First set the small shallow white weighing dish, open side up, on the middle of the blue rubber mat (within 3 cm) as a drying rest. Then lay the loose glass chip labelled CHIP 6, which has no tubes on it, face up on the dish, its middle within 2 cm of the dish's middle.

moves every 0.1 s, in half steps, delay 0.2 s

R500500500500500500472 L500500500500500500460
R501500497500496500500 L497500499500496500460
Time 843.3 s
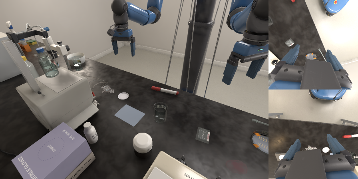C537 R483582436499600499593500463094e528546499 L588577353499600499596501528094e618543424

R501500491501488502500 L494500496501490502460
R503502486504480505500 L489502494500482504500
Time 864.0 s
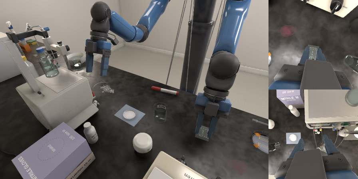C537 R456575377479590462413500549068e506561459 L552607322481592467412499548027e601585406

L417444494500514500500
L410450499500516500500
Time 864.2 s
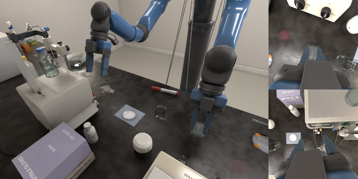C537 R456575377479590462413500549068e506561459 L545601321480592467414499551027e597580403

L405458507500516500500
L405466516500514500500
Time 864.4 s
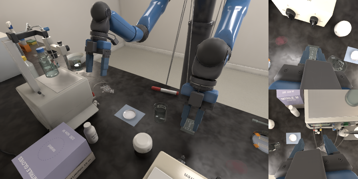C537 R456575377479590462413500549068e506561459 L536595320478592469417499556027e592573400

L406476529498514501500
L408484539498514501500
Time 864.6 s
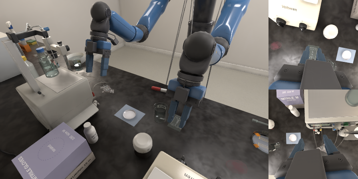C537 R456575377479590462413500549068e506561459 L525591321477593470421500561027e586565399

L413496552500514500500
L420506562500516500500
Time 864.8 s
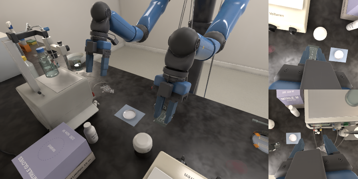C537 R456575377479590462413500549068e506561459 L515589325475592471424500565027e581559399

L430518571501516502500
L439526576501514502500
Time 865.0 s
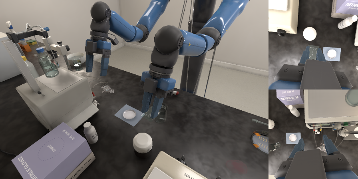C537 R456575377479590462413500549068e506561459 L505589331474592473428500569027e576555401

L447536575500514500500
L455538569498514501500
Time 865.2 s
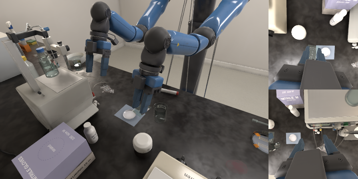C537 R456575377479590462413500549068e506561459 L498591339472592474432499573027e572556405

L469540554500510500500
L480536539500508500500
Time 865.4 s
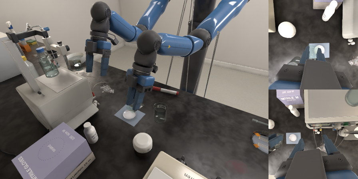C537 R456575377479590462413500549068e506561459 L492595347471592476436500577027e570558409

L487528521501506502500
L494518507501504502500
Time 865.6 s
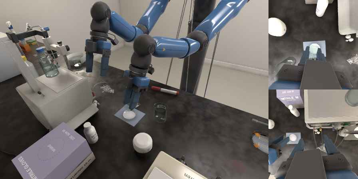C537 R456575377479590462413500549068e506561459 L489600352470592477438500579027e569562413

L499508503
L501502502
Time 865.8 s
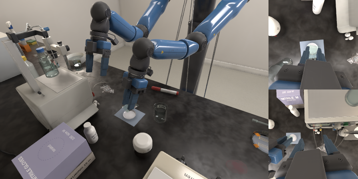C537 R456575377479590462413500549068e506561459 L488603354469592477440500580027e569563414

hold
hold
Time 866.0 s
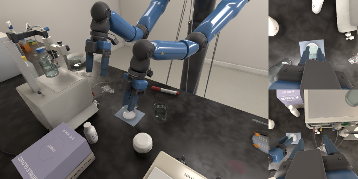C537 R456575377479590462413500549068e506561459 L488603354469592477441499580027e569563414

hold
L499508498
L498518494
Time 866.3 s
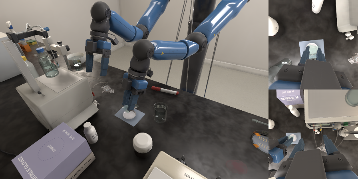C537 R456575377479590462413500549068e506561459 L488603354469592477441499580027e569564414

L497524493
L495524493
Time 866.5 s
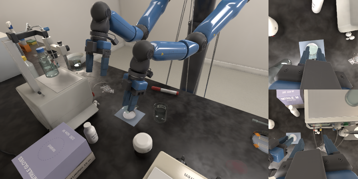C537 R456575377479590462413500549068e506561459 L488605354469592477441499580027e569564414

L498522496
L499516498
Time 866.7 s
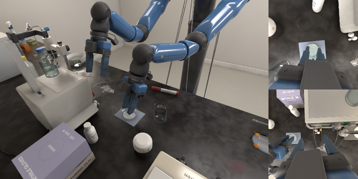C537 R456575377479590462413500549068e506561459 L487608353469592478441499580027e569563414

L499510498
L500504500
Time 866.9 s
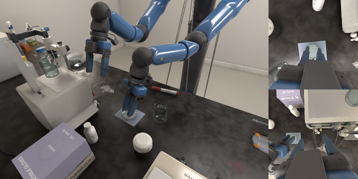C537 R456575377479590462413500549068e506561459 L487610352469592478441499580027e569562414

hold
hold
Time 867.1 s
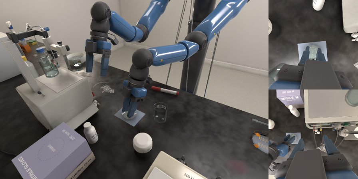C537 R456575377479590462413500549068e506561459 L487611352469592478441499580027e569562413

L500500500
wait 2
L500498500500500500510
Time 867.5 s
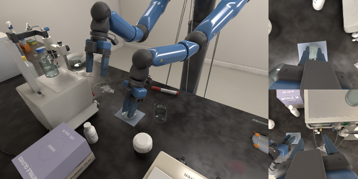C537 R456575377479590462413500549068e506561459 L487611352469592477441499580027e569562414

hold
hold
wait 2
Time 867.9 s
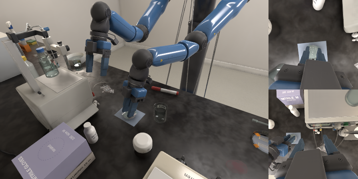C537 R456575377479590462413500549068e506561459 L487611352469592478441499580027e569562413

hold
L501498502
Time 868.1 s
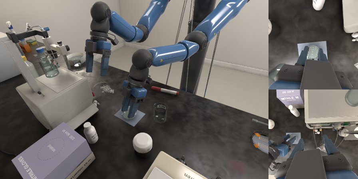C537 R456575377479590462413500549068e506561459 L487611352469592478441499580037e569562413

L501488502
L503476503
L509456505
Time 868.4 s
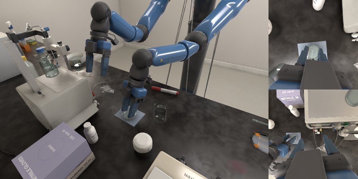C537 R456575377479590462413500549068e506561459 L487611352469592477441499580037e569562414

L513440510
L520424516
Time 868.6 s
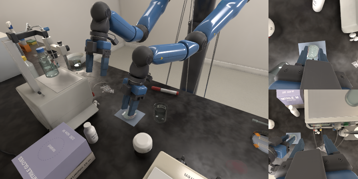C537 R456575377479590462413500549068e506561459 L487607352469592477441499580037e569562414

L526416520
L526424520
